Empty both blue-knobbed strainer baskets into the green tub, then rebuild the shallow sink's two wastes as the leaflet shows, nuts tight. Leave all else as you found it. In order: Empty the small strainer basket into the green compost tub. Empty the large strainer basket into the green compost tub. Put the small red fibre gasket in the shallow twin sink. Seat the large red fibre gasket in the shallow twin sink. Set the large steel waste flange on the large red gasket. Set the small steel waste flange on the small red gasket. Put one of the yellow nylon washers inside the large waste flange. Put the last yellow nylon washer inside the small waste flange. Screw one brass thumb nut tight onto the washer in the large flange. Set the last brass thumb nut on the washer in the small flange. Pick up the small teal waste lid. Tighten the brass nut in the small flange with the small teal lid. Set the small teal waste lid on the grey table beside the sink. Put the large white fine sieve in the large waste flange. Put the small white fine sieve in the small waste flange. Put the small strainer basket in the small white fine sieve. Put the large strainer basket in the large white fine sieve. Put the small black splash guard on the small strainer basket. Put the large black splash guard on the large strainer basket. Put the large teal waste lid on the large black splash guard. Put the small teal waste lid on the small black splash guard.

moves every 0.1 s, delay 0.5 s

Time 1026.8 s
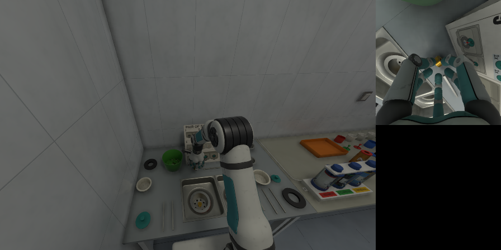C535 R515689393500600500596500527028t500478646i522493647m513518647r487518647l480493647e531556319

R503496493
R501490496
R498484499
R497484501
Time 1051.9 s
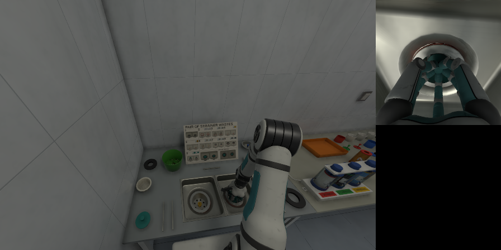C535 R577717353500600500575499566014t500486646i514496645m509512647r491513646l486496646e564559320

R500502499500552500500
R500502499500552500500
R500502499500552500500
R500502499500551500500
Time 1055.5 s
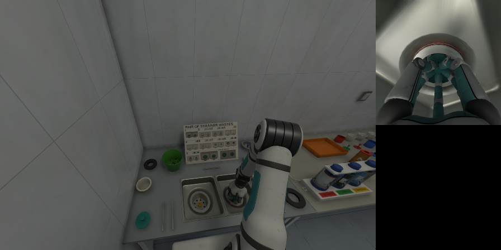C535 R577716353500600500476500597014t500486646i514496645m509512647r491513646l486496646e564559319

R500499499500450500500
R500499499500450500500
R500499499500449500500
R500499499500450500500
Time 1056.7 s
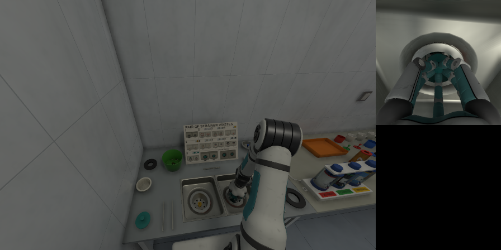C535 R577717353500600499435499424014t500486646i514496645m509512647r491513646l486496646e564559319

R500503500500553500500
R500503499500553500500
R500503499500553500500
R501503499500553500500
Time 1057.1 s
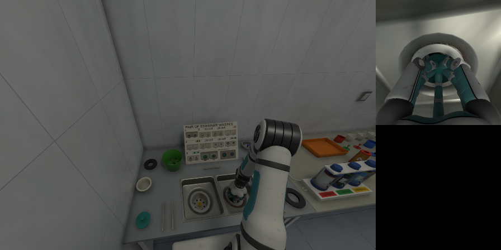C534 R577717353500600500414500449014t500486646i514496645m509512647r492513646l486496646e564559320

R501503499500553500500
R500503499500553500500
R500503499500553500500
R501503499500553500500
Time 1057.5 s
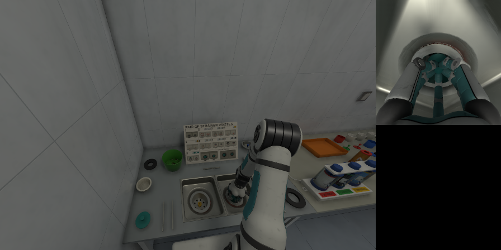C535 R577717353500600500403500525014t500486646i514496645m509512647r492513646l486496646e564559320

R501503499500553500500
R500503499500553500500t499530477i462514464m472464456r524464460l539511464
R500503499499553500500
R500503498499553500500
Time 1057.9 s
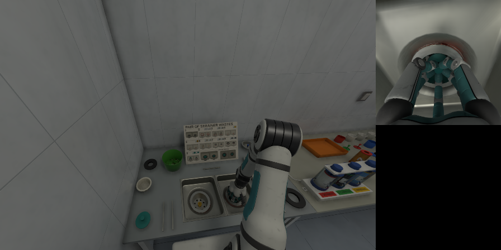C535 R577717353500600500450500586014t500486646i514496645m509512647r492513646l486496646e564559320

R500503498500553500500
R500503498500553500500
R500503498500553500500
R500503498500553500500
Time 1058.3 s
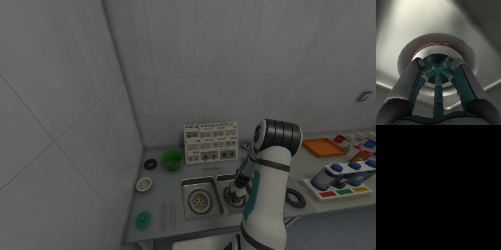C535 R577717354500600501526499597014t500486646i514496645m509512647r491512646l486496646e564559320

R500503498500553501500
R500503498500553501500
R500503498500553500500
R499503498500553500500
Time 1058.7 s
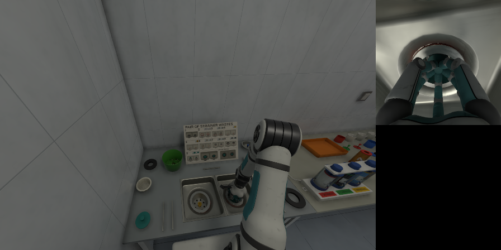C535 R577717354500600500587500550014t500486646i514496645m509512647r491512646l486495646e564559320

R499503498500553500500
R499503499500553500500
R499503499500553500500
R499503499500550500500
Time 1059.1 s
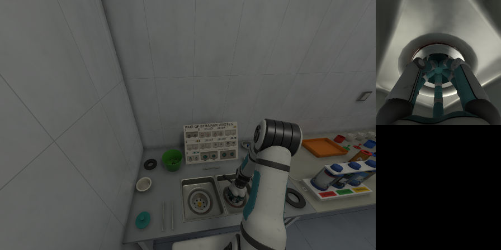C535 R577717354500600500596500473014t500486646i514496645m509512647r491512646l486495646e564559320

R499503499500545500500
R500503499500530500500
R500503499500513501500
hold
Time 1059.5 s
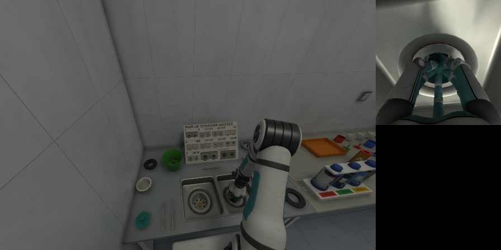C535 R577717353501600500549500413014t500486646i514496645m509512647r491512646l486495646e564559320

hold
R499500499
R499498499500497500500
R500498500501482500500t499531477i462513464r525465460l539513464
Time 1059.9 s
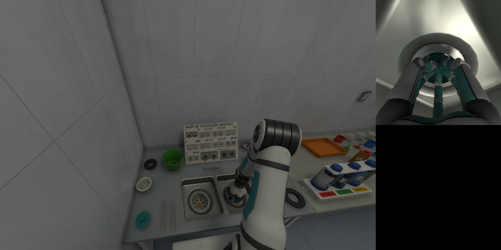C535 R577717353501600500499500400014t500486646i514496645m509512647r491512646l486495646e564559320

R500498500501465500500
R500499499500455500500
R500499499500451500500
R500499499500449500500
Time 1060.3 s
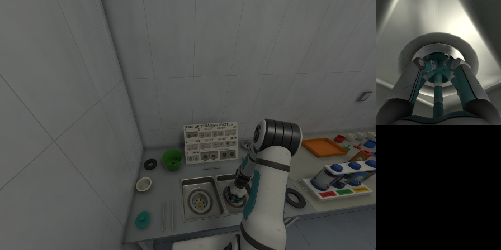C535 R577717353500600499497499400014t500486646i514496645m508512647r491512646l486495646e564559320

R501499499500448500500
R500499499500448500500
R500499499500449500500
R500500499500449500500
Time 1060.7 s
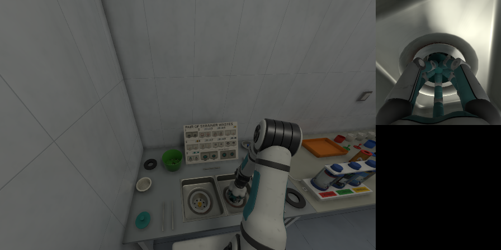C535 R577717353500600500550500413014t500486646i514496645m509512647r491512646l486496646e564559319

R500500499500449500500
R500499499500448500500
R500499499500448500500
R501499499500449501500
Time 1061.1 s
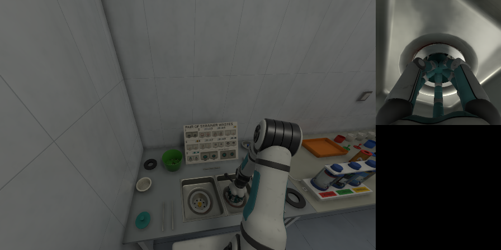C535 R577717353500600500597500474014t500486646i514496645m509512647r491512646l486496646e564559319

R501500499500449501500
R500500500500448500500
R500499500500448500500
R500499499500449500500
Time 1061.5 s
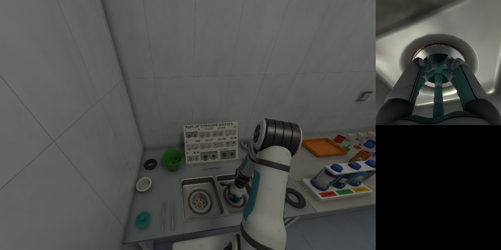C535 R577717353500600500587500550014t500486646i514496645m509512647r491512646l486496646e564559319

R500499499500449500500
R500499499500448500500
R500499499500448500500
R500499499500449500500
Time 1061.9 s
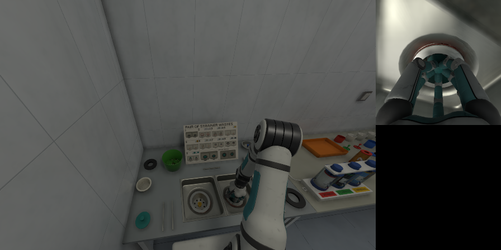C535 R577717353500600500526500597014t500486646i514496645m509512647r491512646l486496646e564559319

R500499500500449500500
R500500500500448500500
R500500499500448500500
R500499499501449500500
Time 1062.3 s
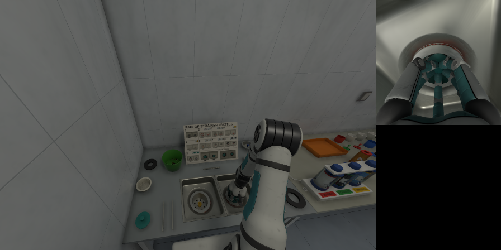C535 R577717353500600500450500586014t500486646i514496645m509512647r491512646l486496646e564559319

R500499499501449500500
R500499499500449500500t499530477i462512464
R500499499500451500500
R500499499500456500500
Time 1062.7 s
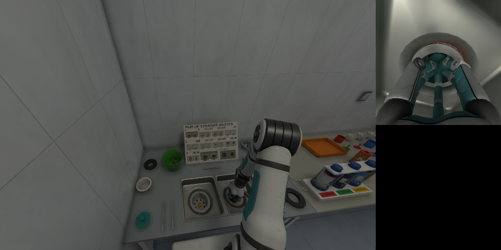C535 R577717353500600499403500525014t500486646i514496645m509512647r491512646l486496646e564559320

R501501499500471500500
R500504499500490500500
R500504499500513500500
R500503499500533500500t499530477
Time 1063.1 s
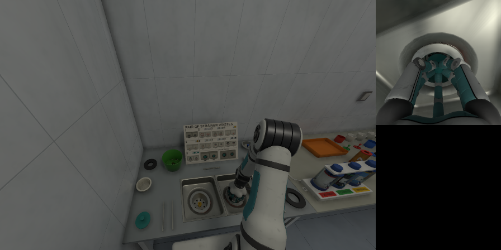C535 R577717353500600500413500450014t500486646i514496645m509512647r491512646l486496646e564559319

R500503499500545500500t499530477m473464456r525465460
R500503499500550500500t499530477
R500503499500553500500t499530477
R500503499500553500500t499530477
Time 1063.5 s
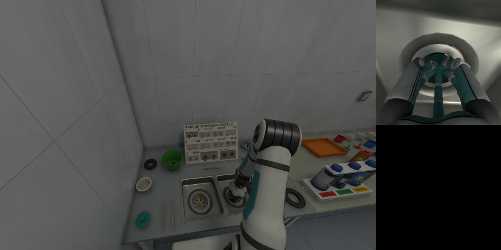C535 R577717353500600500433500426014t500486646i514496645m509512647r491512646l486496646e564559320

R500503499500553500500t499530477
R500503499500553500500t499530477
R500503499500553500500t499530477
R500503499500553500500t499530477
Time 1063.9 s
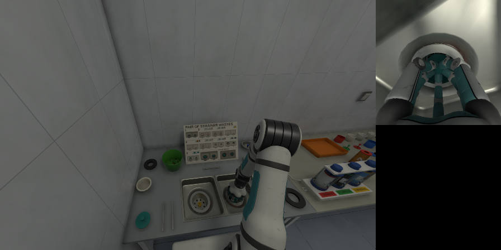C535 R577717353500600500404500474014t500486646i514496645m509512647r491512646l486496646e564559320

R500503499500553500500t499530477
R500503499500553500500t499530477
R500503499500553500500t499530477
R500503499500553500500t499530477
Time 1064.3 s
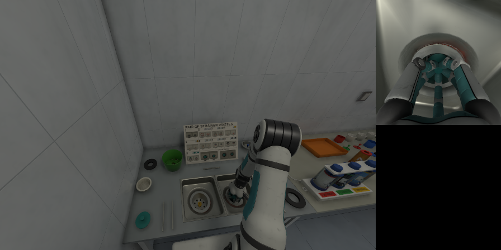C535 R577717353500600500419500558014t500486646i514496645m509512647r491512646l486496646e564559320

R500503499500553500500t499530477
R500503498500554500500t499530477
R500503498500554501500t499530477i462513464
R500503499500553501500t499530477
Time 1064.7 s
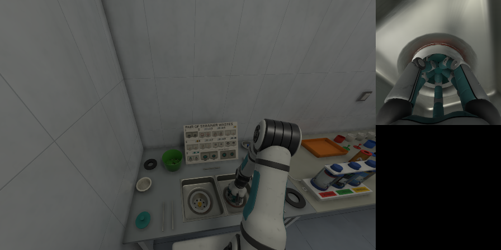C535 R577717354500600500484500599014t500486646i514496645m509512647r491512646l486496646e564559320

R500503499500553500500t499530477
R500503499500553500500t499530477
R500503499500553500500t499530477
R500503499500553500500t499530477
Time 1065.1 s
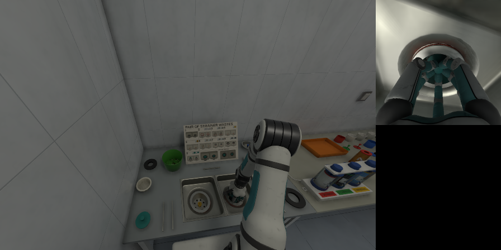C535 R577717353500600500560500580014t500486646i514496645m509512647r491513646l486496646e564559320

R500503499500553500500t499530477
R500503499500553500500t499530477
R500503499500553500500t499530477
R500503499500553500500t499530477
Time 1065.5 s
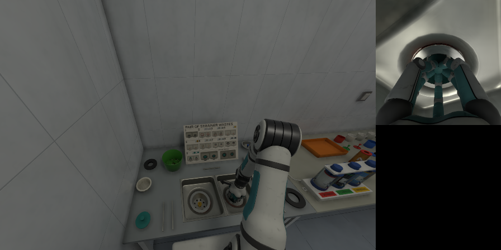C535 R577717354500600500599500514014t500486646i514496645m509512647r491513646l486496646e564559320

R500503499500553500500t499530477l539512464
R500503499500551500500t499530477
R500503499501547500500t499530477
R500503499501534500500t499530477
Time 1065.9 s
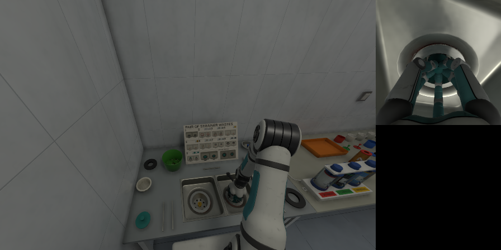C535 R577717353500600500580500440014t500486646i514496645m509512647r491513646l486496646e564559320

R500503499500515500500t499530477
Rt499530477
R500503499500501500500t499530477
Rt499530477
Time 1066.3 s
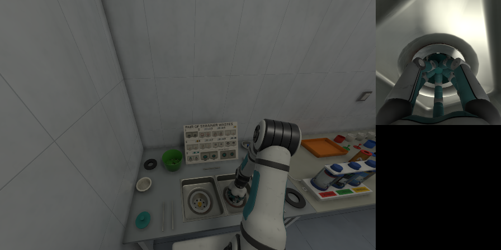C535 R577717353500600500516500401014t500486646i514496645m509512647r491513646l486496646e564559320

R500501499t499530477
R500499499t499530477
R500498499500489500500t499530477
R500498499500472500500t499530477
R500499499500458500500t499530477
R500499499500451500500t499530477
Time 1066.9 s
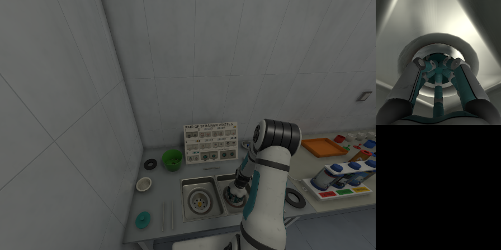C535 R577717353500600500495500400014t500486646i514496645m509512647r491512646l486496646e564559320

R500499499500449500500t498530477
R500499499500449500500t498530477
R500499499500449500500t498530477
R500499500500448501500t498530477
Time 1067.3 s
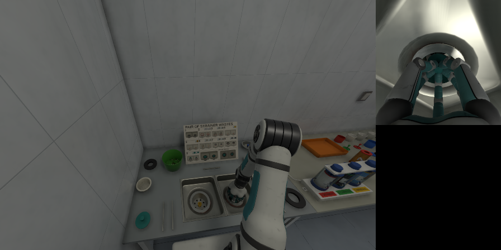C535 R577717353500600500515500401014t500486646i514496645m509512647r491512646l486495646e564559320

R500500500500448501500t498530477
R501500499500449500500t498530477r525465459
R500499499500449500500t498530477
R500499499500448500500t498530477
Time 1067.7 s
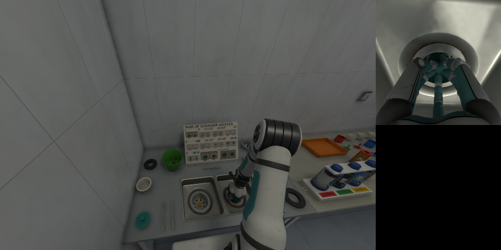C535 R577717353501600500579500439014t500486646i514496645m509512647r491512646l486495646e564559320

R500499499500448500500t498530477
R500499499500449500500t498530477
R500500500500449500500t498530477
R500500500500448500500t498530477
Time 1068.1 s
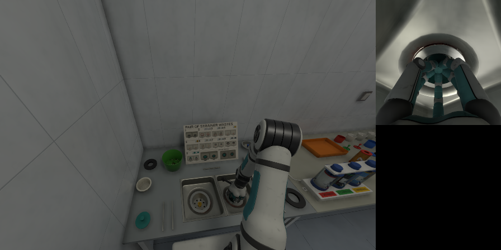C535 R577717353500600500599500513014t500486646i514496645m509512647r491512646l486495646e564559320

R500499499500448500500t498530477
R500499499500448500500t498530477
R501499499500448500500t498530477i463513464
R500499499500449500500t498530477
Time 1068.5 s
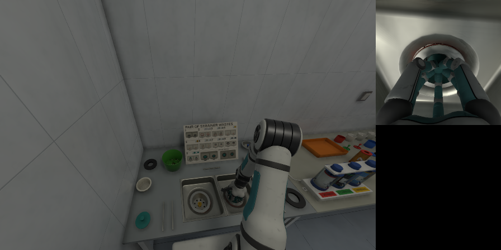C535 R577717353500600500561500579014t500485646i514496645m509512647r491512646l486495646e564559319

R500499499500449500500t498530477
R500500499500448500500t498530477
R500500499500448500500t498530477
R500499500500449500500t498530477
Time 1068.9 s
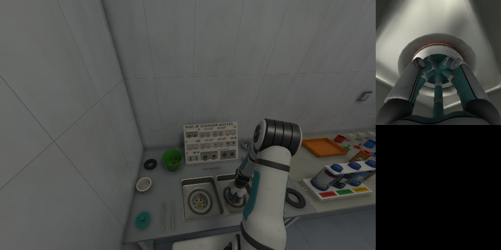C535 R577717353500600500486500599014t500485646i514496645m509512647r491512646l486495646e564559320

R500499500500449500500t498530477
R500499499500448500500t498530477
R500499499500448500500t498530477
R500499499500450500500t498530477
